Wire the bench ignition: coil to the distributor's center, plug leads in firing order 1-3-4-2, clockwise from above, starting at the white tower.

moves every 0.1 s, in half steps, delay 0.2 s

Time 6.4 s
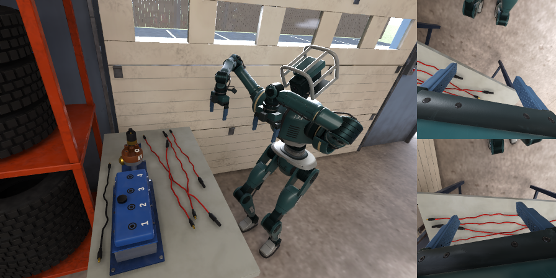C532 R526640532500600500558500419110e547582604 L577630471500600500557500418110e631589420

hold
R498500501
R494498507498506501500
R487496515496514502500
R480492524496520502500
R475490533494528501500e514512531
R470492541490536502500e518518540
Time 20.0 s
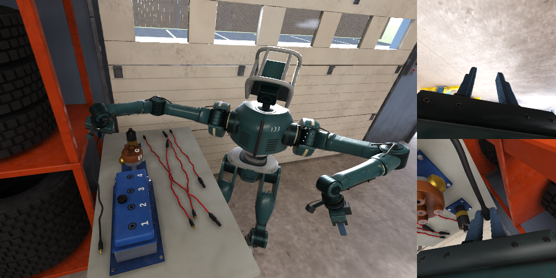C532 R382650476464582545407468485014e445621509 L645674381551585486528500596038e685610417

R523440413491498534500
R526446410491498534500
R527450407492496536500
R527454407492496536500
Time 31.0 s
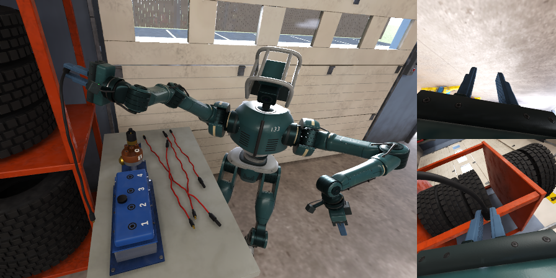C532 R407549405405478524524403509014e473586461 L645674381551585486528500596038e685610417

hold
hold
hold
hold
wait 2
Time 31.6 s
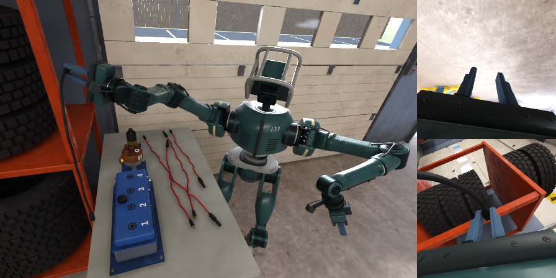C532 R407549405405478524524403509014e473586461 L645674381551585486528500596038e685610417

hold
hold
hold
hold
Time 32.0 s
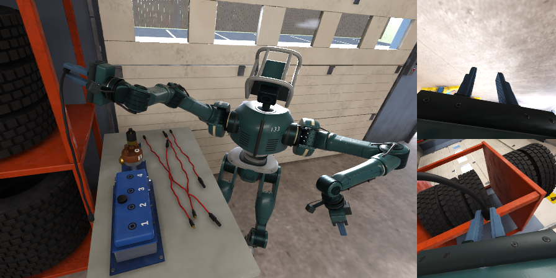C532 R407549405405478524524403509014e473586461 L645674381551585486528500596038e685610417

hold
hold
hold
hold
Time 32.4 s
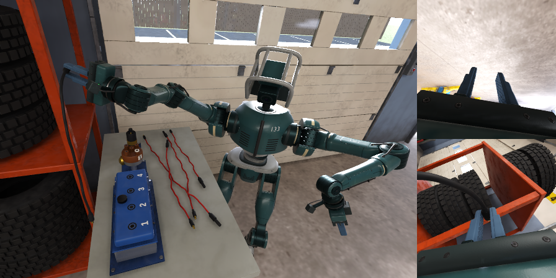C532 R407549405405478524524403509014e473586461 L645674381551585486528500596038e685610417

hold
hold
hold
hold
hold
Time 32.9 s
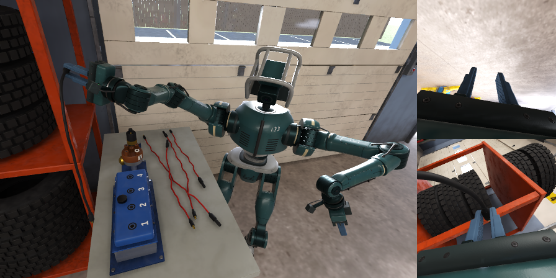C532 R407549405405478524524403509014e473586461 L645674381551585486528500596038e685610417

hold
hold
hold
hold
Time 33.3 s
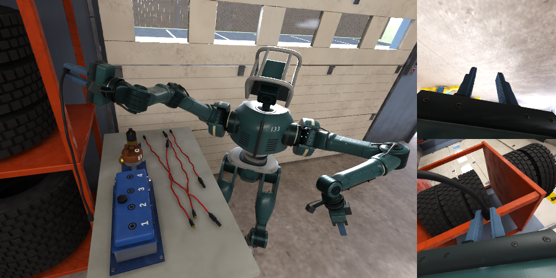C532 R407549405405478524524403509014e473586461 L645674381551585486528500596038e685610417

hold
hold
hold
hold
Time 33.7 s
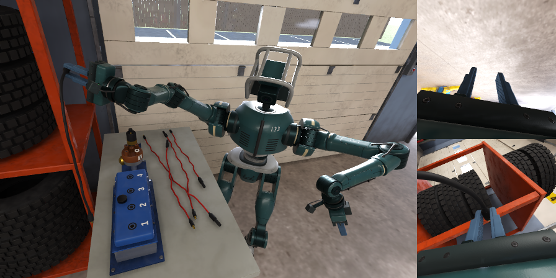C532 R407549405405478524524403509014e473586461 L645674381551585486528500596038e685610417

hold
hold
hold
hold
hold
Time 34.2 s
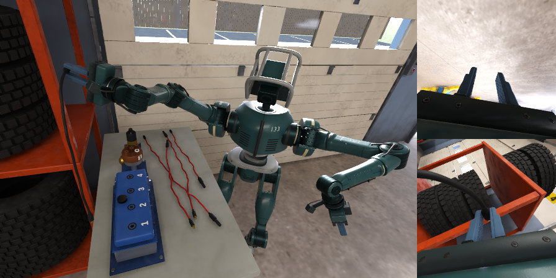C532 R407549405405478524524403509014e473586461 L645674381551585486528500596038e685610417

hold
hold
hold
hold
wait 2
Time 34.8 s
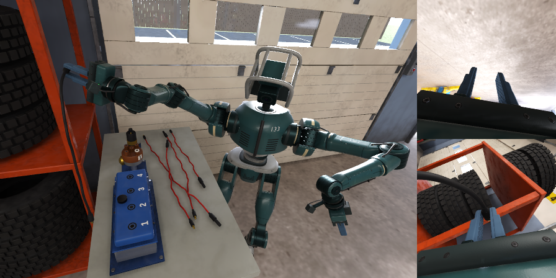C532 R407549405405478524524403509014e473586461 L645674381551585486528500596038e685610417

hold
hold
hold
hold
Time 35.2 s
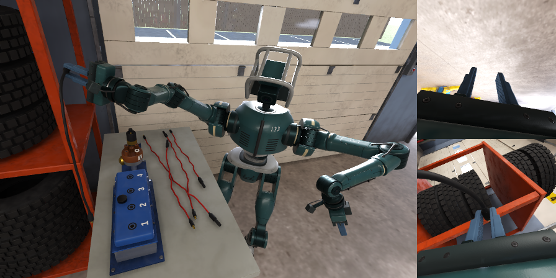C532 R407549405405478524524403509014e473586461 L645674381551585486528500596038e685610417

hold
hold
hold
hold
hold
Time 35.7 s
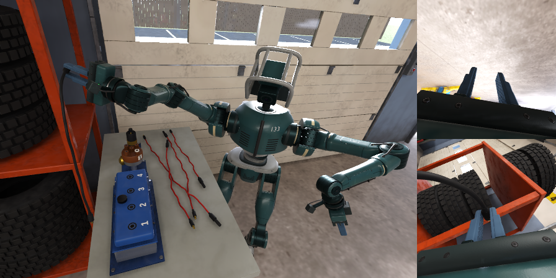C532 R407549405405478524524403509014e473586461 L645674381551585486528500596038e685610417

hold
hold
hold
hold
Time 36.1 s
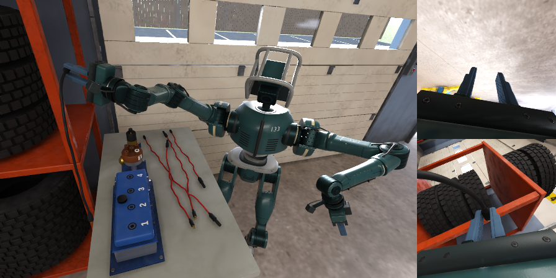C532 R407549405405478524524403509014e473586461 L645674381551585486528500596038e685610417

hold
hold
hold
hold
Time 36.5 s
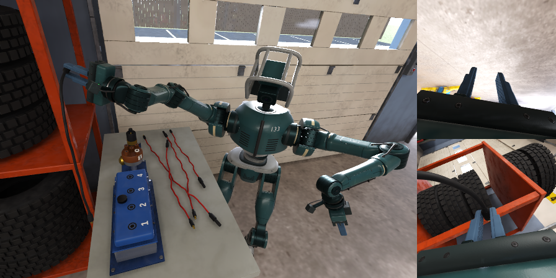C532 R407549405405478524524403509014e473586461 L645674381551585486528500596038e685610417

hold
hold
hold
hold
hold
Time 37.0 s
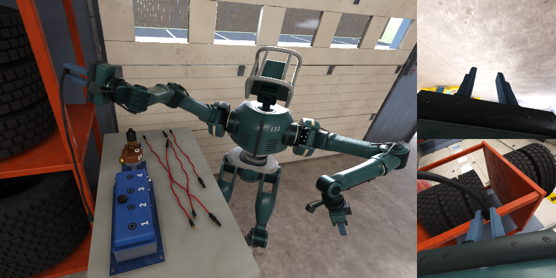C532 R407549405405478524524403509014e473586461 L645674381551585486528500596038e685610417

hold
hold
hold
R506500499500496500500
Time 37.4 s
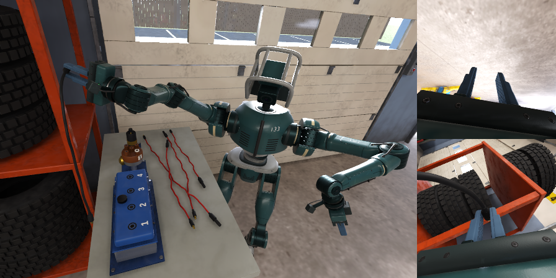C532 R407549405405478524524403509014e473586461 L645674381551585486528500596038e685610417

R514498496502494499500
R522496495502490499500
R526498491501486497500
R528498490501486497500
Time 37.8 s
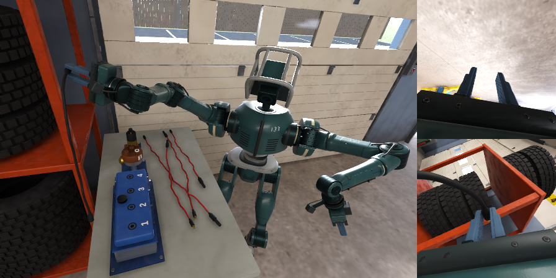C532 R408549404405478521524403509014e472586463 L645674381551585486528500596038e685610417

R530498489504486498500
R537498486504482498500
R546496484503478497500
R553496481503476497500
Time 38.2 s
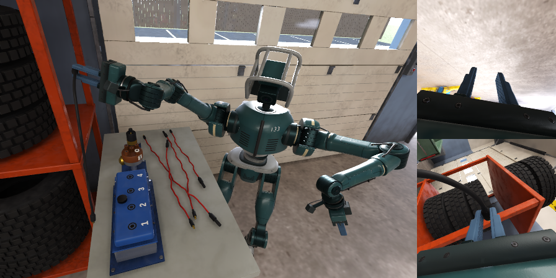C532 R416549402403479509521403509014e470583469 L645674381551585486528500596038e685610417

R558496477505472498500
R560498473505470498500
R562500473505472496500
R566500471505472496500
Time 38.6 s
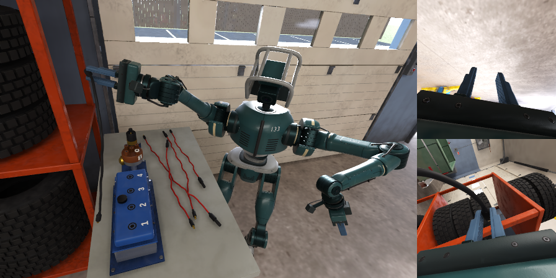C532 R428548397403481488518402510014e468581474 L645674381551585486528500596038e685610417

R567502468505470496500
R567506468505470496500
R567508468505472498500e504492505
R568512466504470498500e506492504
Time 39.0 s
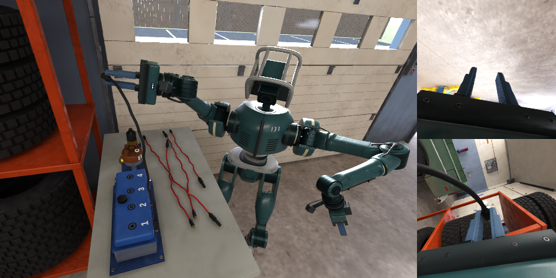C532 R441548391406485468513401509014e468581475 L645674381551585486528500596038e685610417

R570518465505470496500e502498499
R566526467505470496500e498504496
R561536465505470496500
R552546464505472498500
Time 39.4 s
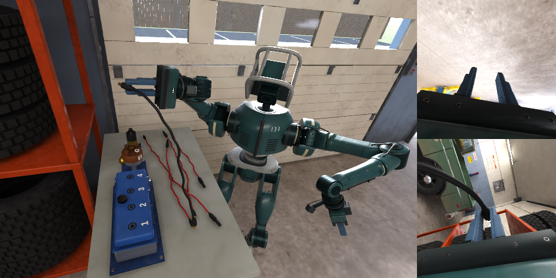C532 R456551384416488448509401508014e469580476 L645674381551585486528500596038e685610417

R546552465505472498500
R538560466505470496500
R530564469505470496500
R522568480505474496500
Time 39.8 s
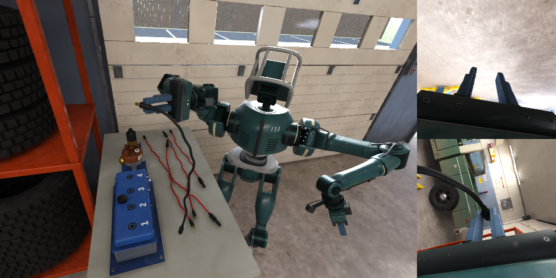C532 R469561376429492430505400506014e467582475 L645674381551585486528500596038e685610417

R515570489507478495500
R502570504509484496500e473526523
R488568516511490495500
R478562525513494494500
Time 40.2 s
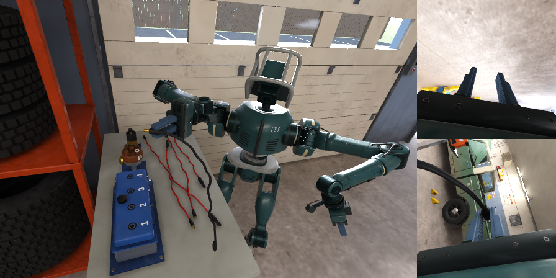C532 R474576371445497417501400503014e461590476 L645674381551585486528500596038e685610417

R473560529513496494500
R469556538513498494500
R464552547515502494500
R459544562516510493500
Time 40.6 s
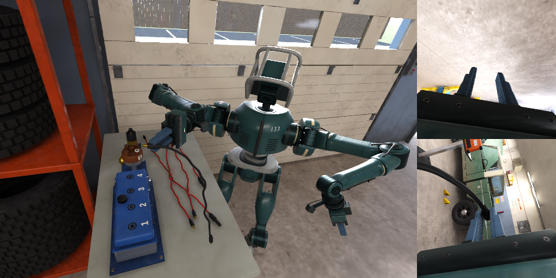C532 R470590376450507414498400494014e455596484 L645674381551585486528500596038e685610417

R457538571519516494500
R457532576520518496500e488518551
R456530578520518496500
R457530580519518494500
